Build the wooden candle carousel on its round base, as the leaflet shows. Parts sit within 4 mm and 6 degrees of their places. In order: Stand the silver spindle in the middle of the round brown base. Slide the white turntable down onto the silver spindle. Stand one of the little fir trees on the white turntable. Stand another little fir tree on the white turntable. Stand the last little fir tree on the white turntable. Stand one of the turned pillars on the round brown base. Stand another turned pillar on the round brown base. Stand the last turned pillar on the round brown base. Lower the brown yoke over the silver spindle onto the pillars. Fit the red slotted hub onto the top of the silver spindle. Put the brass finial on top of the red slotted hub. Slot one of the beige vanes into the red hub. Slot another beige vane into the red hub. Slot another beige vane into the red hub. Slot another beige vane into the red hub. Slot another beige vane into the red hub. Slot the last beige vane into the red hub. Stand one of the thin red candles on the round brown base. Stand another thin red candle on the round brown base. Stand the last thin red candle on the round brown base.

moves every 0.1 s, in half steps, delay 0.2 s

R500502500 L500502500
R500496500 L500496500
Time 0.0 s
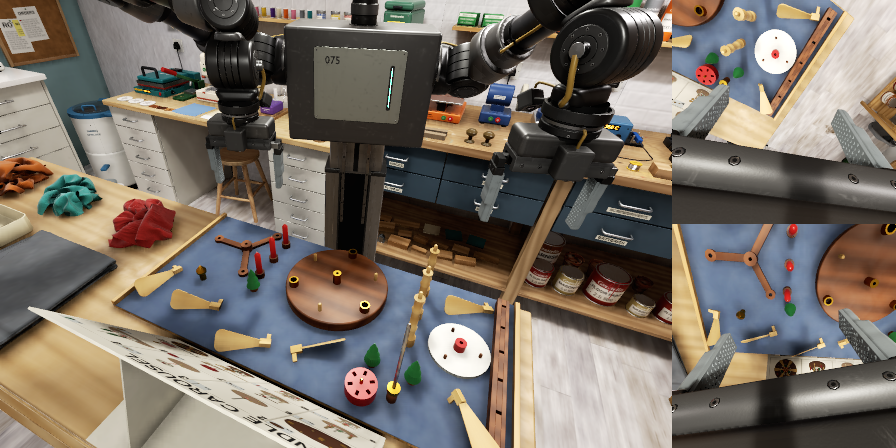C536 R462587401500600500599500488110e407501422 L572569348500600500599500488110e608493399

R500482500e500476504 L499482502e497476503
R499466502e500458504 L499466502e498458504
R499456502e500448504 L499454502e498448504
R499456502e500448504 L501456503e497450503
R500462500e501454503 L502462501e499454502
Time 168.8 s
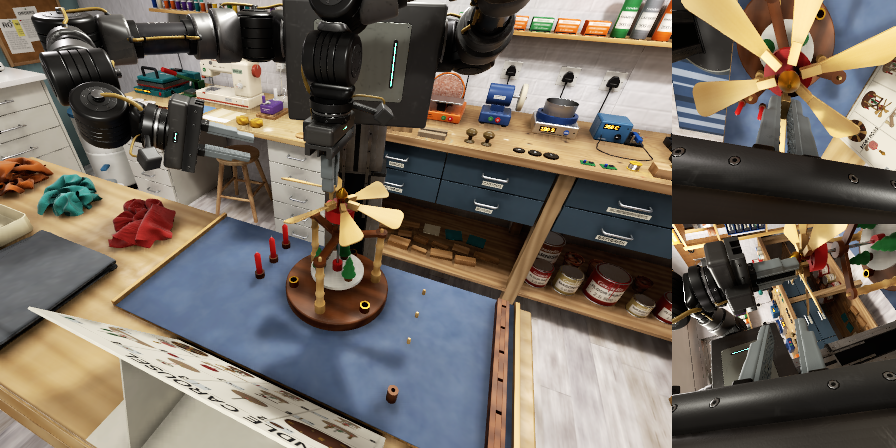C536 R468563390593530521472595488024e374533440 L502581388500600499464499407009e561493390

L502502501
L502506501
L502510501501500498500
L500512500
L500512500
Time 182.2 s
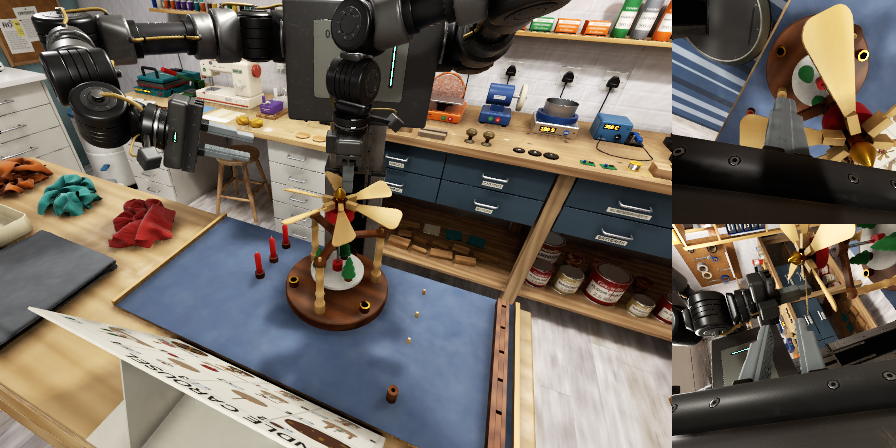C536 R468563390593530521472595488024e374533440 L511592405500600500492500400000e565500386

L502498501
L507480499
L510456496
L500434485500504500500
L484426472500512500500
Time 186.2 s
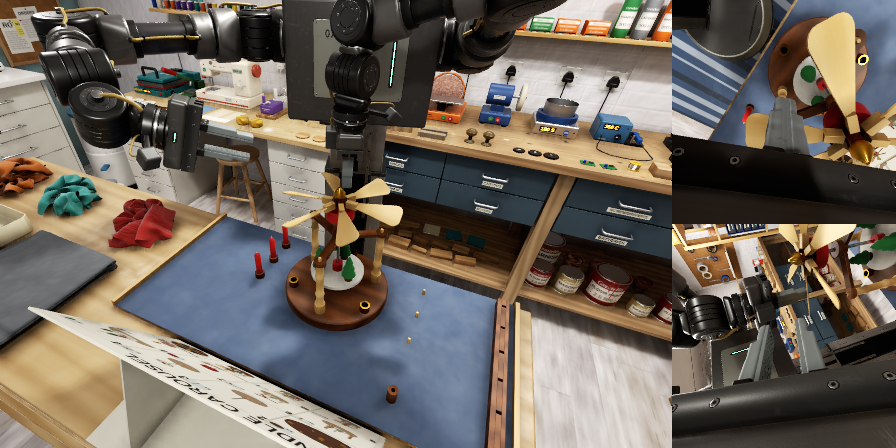C536 R468563390593530521472595488024e374533440 L511588407500600500499500400000e565498387

L463478495500486500500
L449494492501478498500
L443500491501474498500
L449510492500472500500
L459524494499474502500
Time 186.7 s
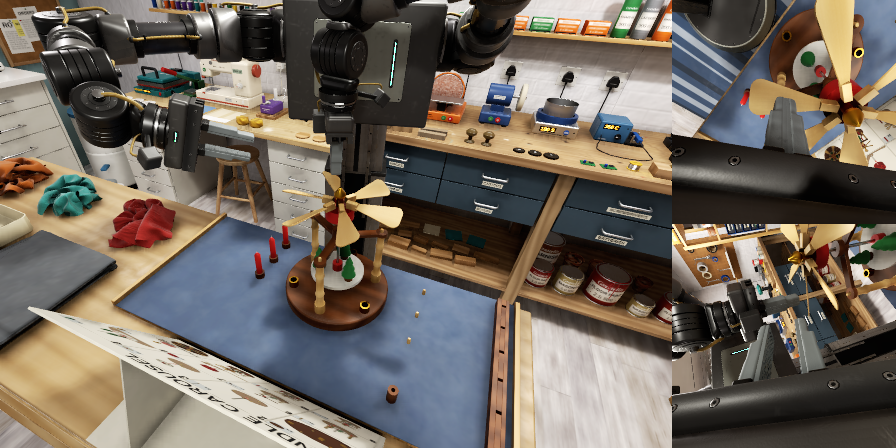C536 R468563390593530521472595488024e374533440 L502582405500600500512500401000e558495390

L477530497499478502500
L497530501500486500500
L508522501
L510512502
L510504502
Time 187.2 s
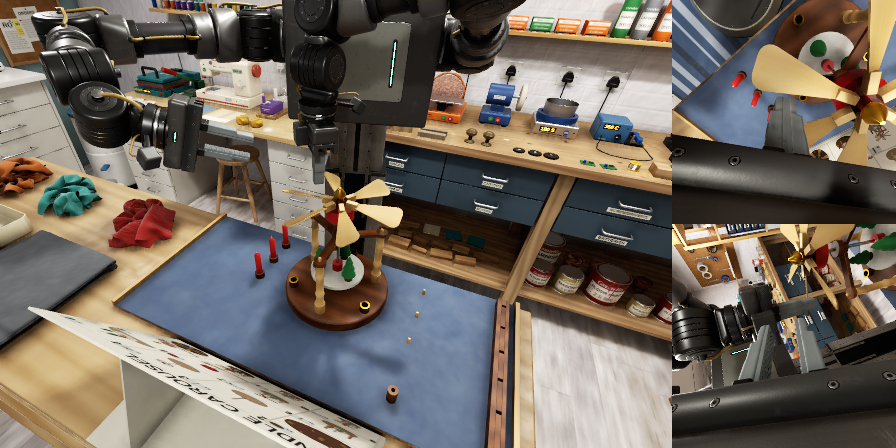C536 R468563390593530521472595488024e374533440 L497588404500600500528500404000e553500390

L507502503
L506502502
L506502502
Le505486504
hold
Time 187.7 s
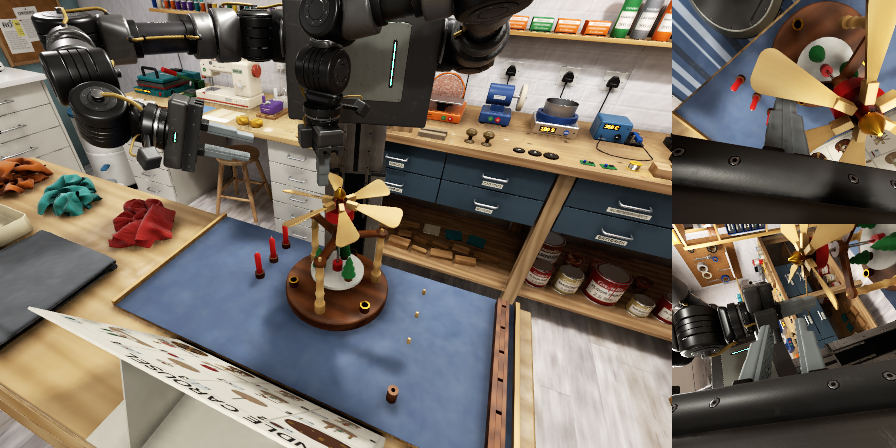C536 R468563390593530521472595488024e374533440 L499588405500600500528500404000e555500389

L498492499
L492474499
L494456489500504500500e507450520
L502444475500516500500e516432528
L508448464500534500500e523434527
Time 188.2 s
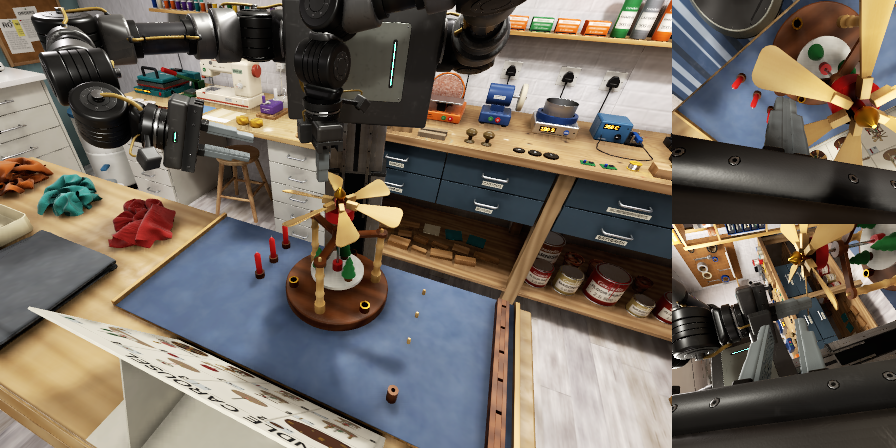C536 R468563390593530521472595488024e374533440 L498583404500600500527500404000e555495391

L511464459500552500500
L511478457500562500500
L511484457500564500500
L510486461500558500500
L509488467497544501500
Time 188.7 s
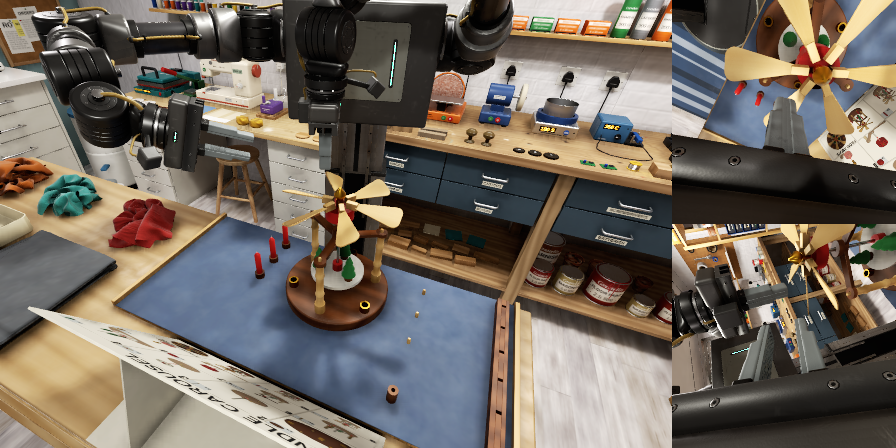C536 R468563390593530521472595488024e374533440 L500574394500600500483501401000e560485395

L507492479497528501500
L504498491500512500500
hold
L500502500500500500500
L500502500
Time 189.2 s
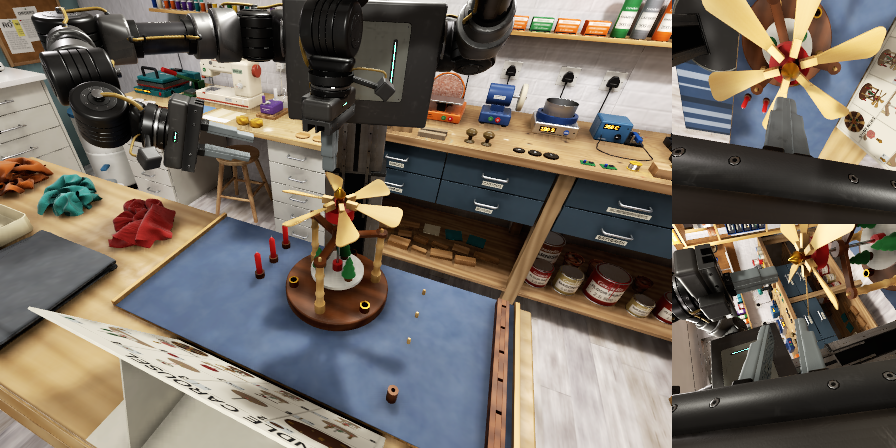C536 R468563390593530521472595488024e374533440 L502572389500600500461500408000e561483396

B500500499
B500500493
B500500481
L497502501 B500500467
R495502502 B500500454
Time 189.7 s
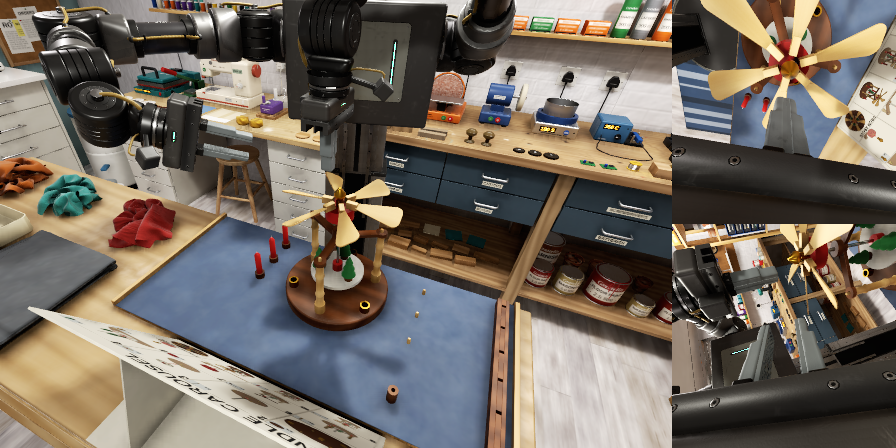C536 R466563391593530519472595488024e373533443 L500572389500600500459500409000e559483395

B500500443
L497502503 B500500434
R498502504 B500500429
B500500426
B500500425
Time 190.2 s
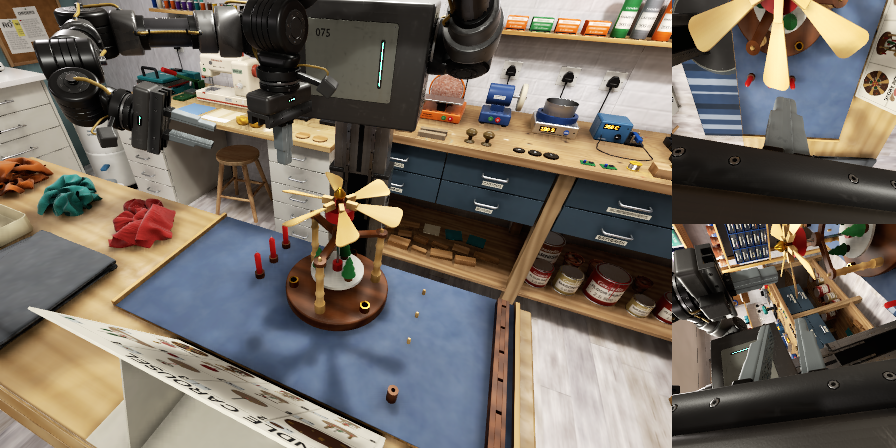C536 R443563407595530498470595495024e365533477 L475572397500600500440500420000e535483390

B500500427
B500500432
B500500439
B500500449
B500500460
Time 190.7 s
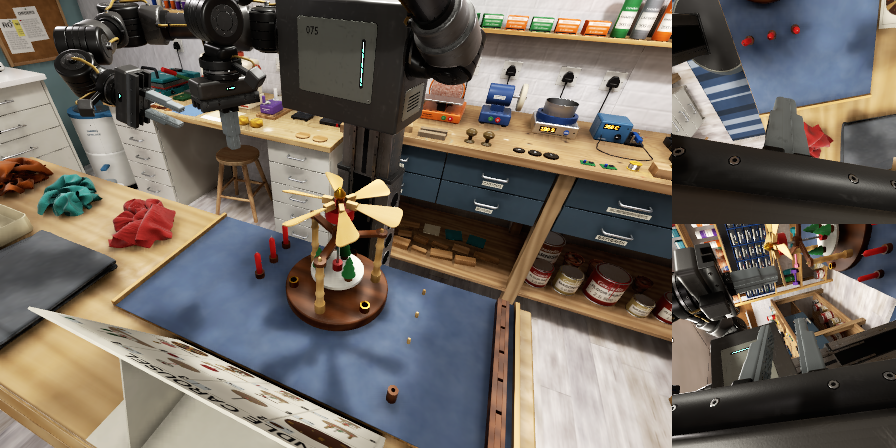C536 R422563431592530473470595503024e365533520 L450572413500600500421500438000e506484390

B500500472
R502502494 L503502497 B500500485
R502502494 L504502495
hold
hold
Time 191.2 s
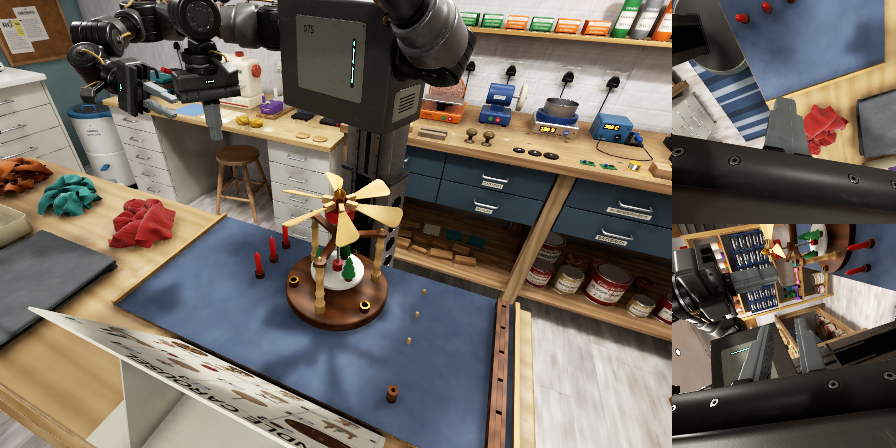C536 R416563440589530465470595506024e367533534 L443572420500600500416500446000e496483392

hold
hold
hold
hold
L500502500
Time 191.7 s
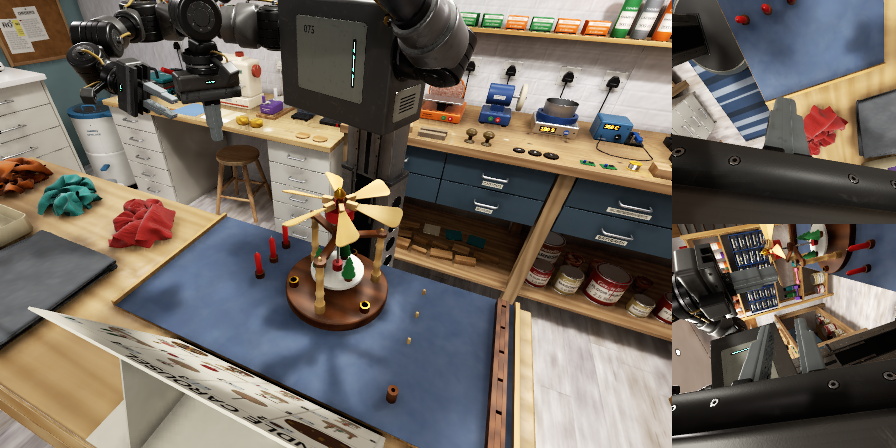C536 R416563440589530465470595506024e367533533 L444572420500600500416500446000e497483392

hold
hold
R514516488508502501500 L515504485
R528534475516504502500 L534506464
R547556455531506504500 L558510440
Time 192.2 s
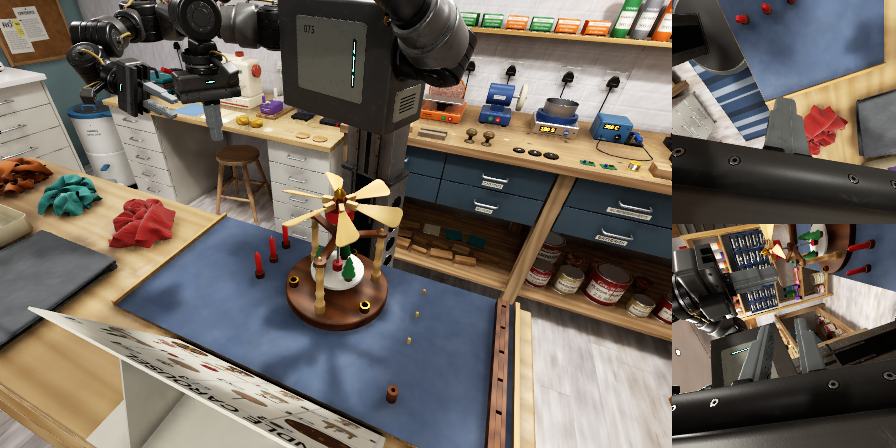C536 R417564439588531465470595508024e367533532 L444572419500600500416500446000e498483391

R560572438545510506500 L577514419
R569584429558516507500 L587516406e588496428
R570588430565522510500 L590518403e595496433
R568588435568526513500 L591516406e600500438
R567586439567528515505 L592516408e604506442
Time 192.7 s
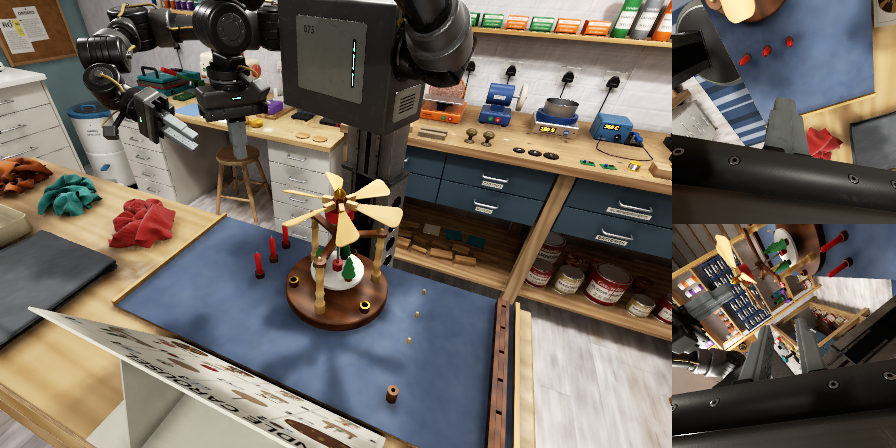C536 R432582424583549473468581549024e369536509 L463575399500600500416500446000e516484374

R566586436567532515500 L591516406e608508450
R566586434565534516500 L592518404e606510458
R567588433561536519500 L593518402e608514465
R568588435558536522500 L592518404e607516471
R564584440550534521500 L589516405e602518478
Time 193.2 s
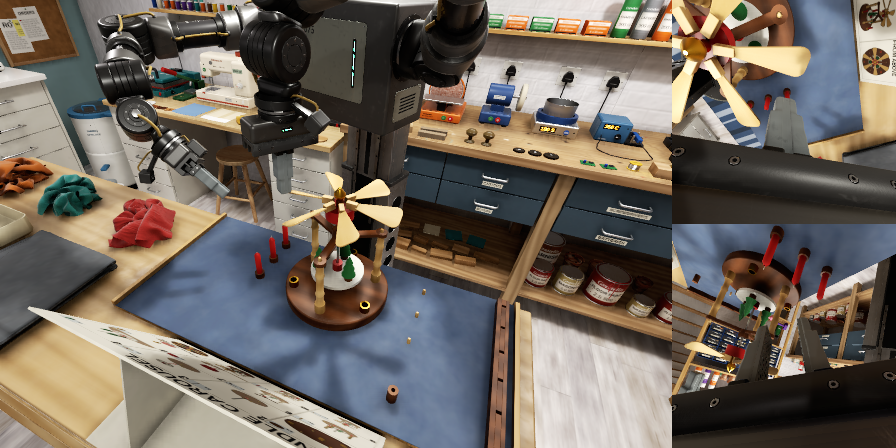C536 R450605408569572488481534592029e383539475 L487579374500600500416500446000e544488360

R561576447541530517500 L589516405e600520483
R548564464527522513500 L591518406e595522490
R531544478516514509500 L590518408e588522496
R512524492 L589516407e581522499
R503508499 L586518408e571522501
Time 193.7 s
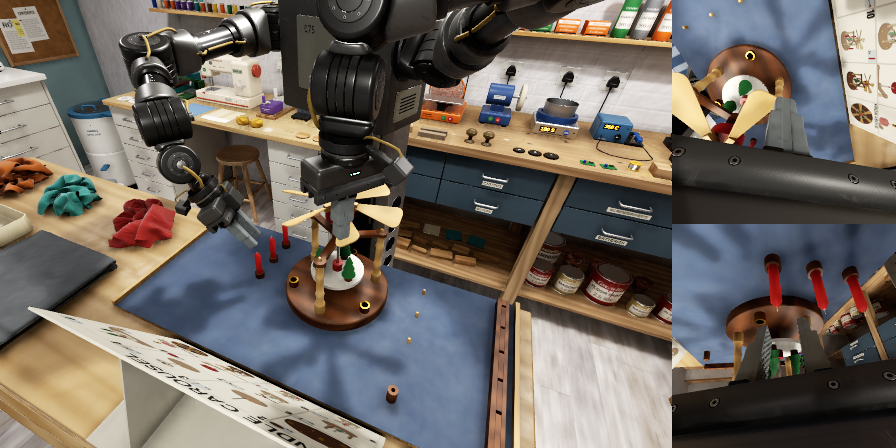C536 R463622396556583499501500600029e404545454 L512583349500600501416500446000e569495356

L582528413e556524502
L572538422
L548544446
L525542471
L506526490
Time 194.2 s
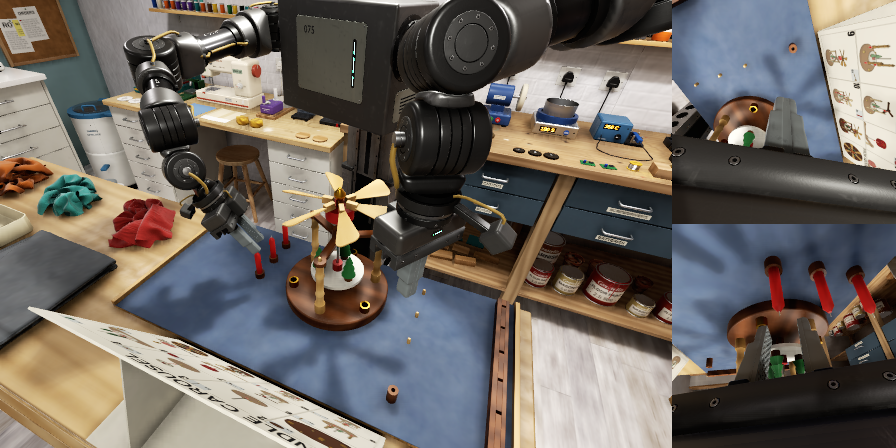C536 R464623396556583499502500600029e405546453 L531590329500600501416500446000e583503355

hold
R499502502
hold
L500502500
hold
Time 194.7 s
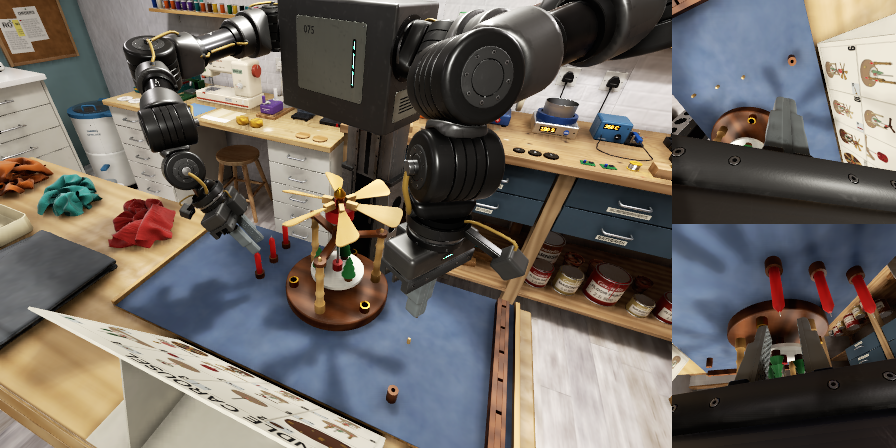C536 R464623396556583499502500600029e405546453 L532593328500600500416500446000e583505355

R500504500
R500516500
R502532501
R503550499
R503560499
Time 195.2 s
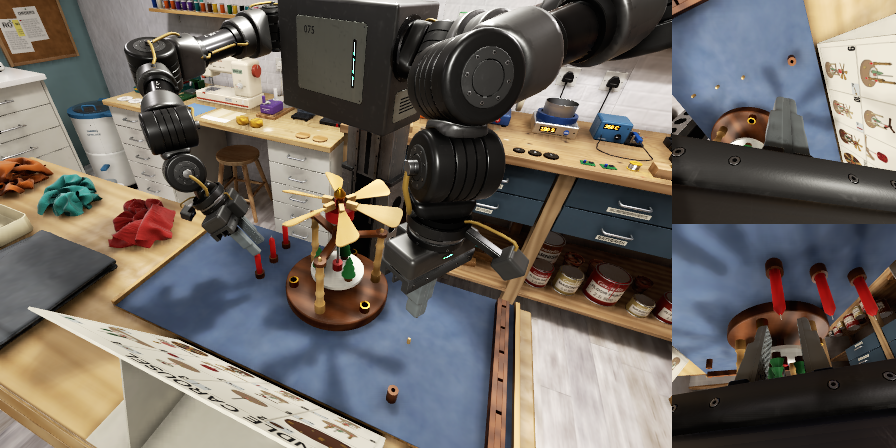C536 R464626396556583499502500600029e406547453 L532593328500600500416500446000e583505355

R501554498
R500538500
R500520500
hold
R500504500
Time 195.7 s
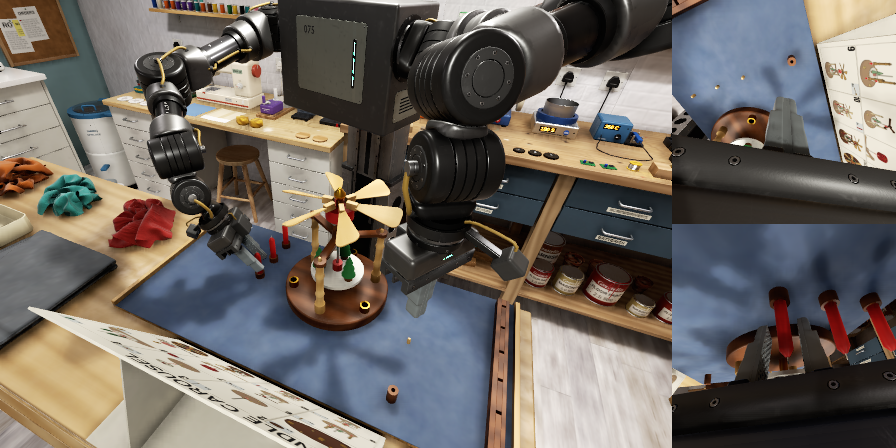C536 R464637395556583499502500600029e409554452 L532594327500600500416500446000e583505355

R500502500500502500471
hold
R500502500500500500500
hold
hold
hold
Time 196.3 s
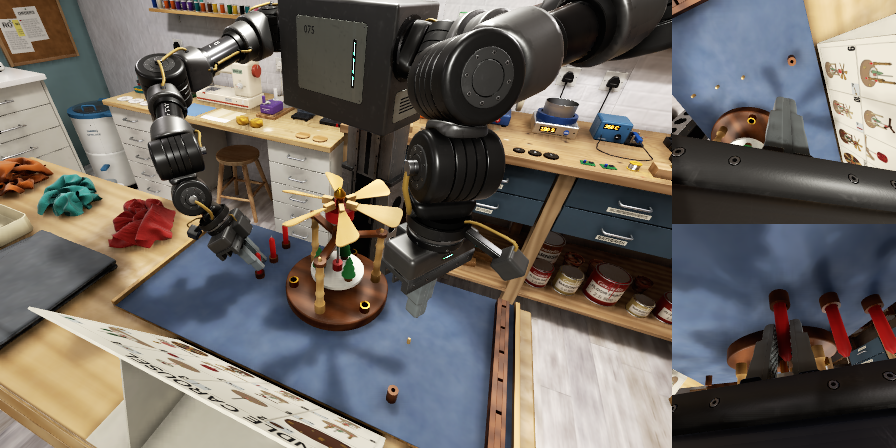C536 R465637395556583499502500600012e409554452 L532594328500600500416500446000e583505355

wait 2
R500486500
R503468499
R511454494500506500500
R530452486500512500500
R558454470500522500500e509480489
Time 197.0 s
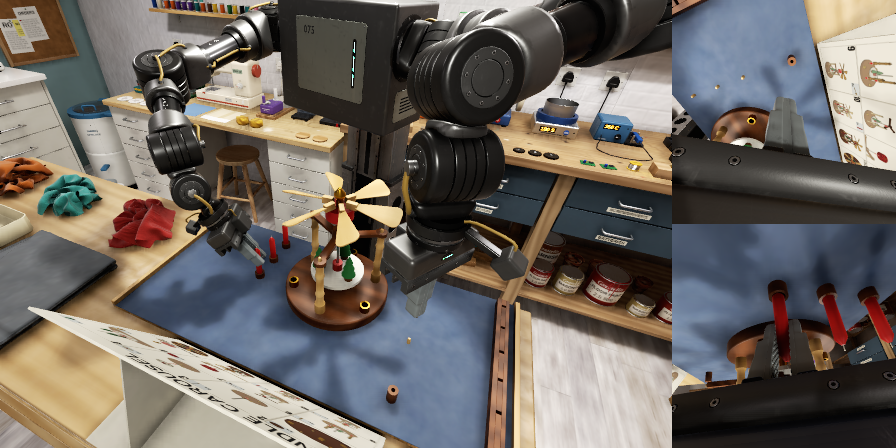C536 R466631395556583498504500600012e408551452 L532594328500600500416500446000e583505355

R586462456500528500500e532486476
R591480449500522500500
R574498453500512500500
R543512470
R514516488
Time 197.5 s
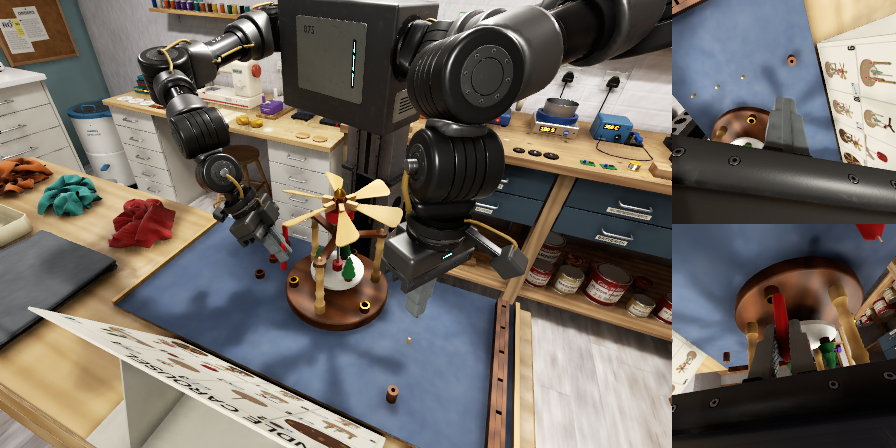C536 R484623385555583489521499598012e418550446 L532594328500600500416500446000e583505355

R498512499
hold
hold
hold
hold
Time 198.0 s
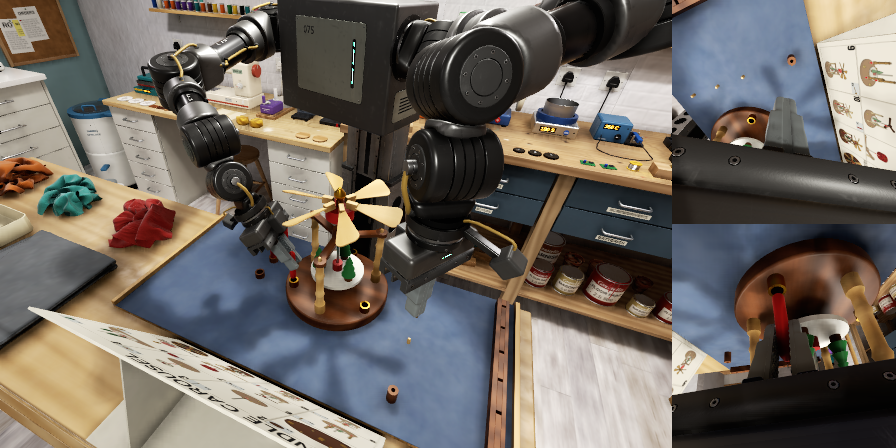C536 R486625383555583488521500598012e420551445 L532593328500600500416500446000e583505355

R500504500
R500508500498500499500
R500512500
R500512500
R500512500
